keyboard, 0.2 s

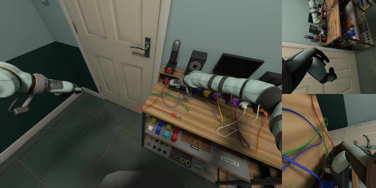R 222 515 514, 20 90 40, -90 0 43, 1, tips 15 29 91, 16 49 91, 6 36 62. L -292 339 297, -17 90 40, -93 -1 -37, 10, tips 14 -23 90, 15 -56 91, 6 -37 62. Base. Head 0 41. Camera 1365, 0 75 66, 100 0 0

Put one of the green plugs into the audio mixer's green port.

R> w1 x1 thumb 0 1 0 index 0 -4 0
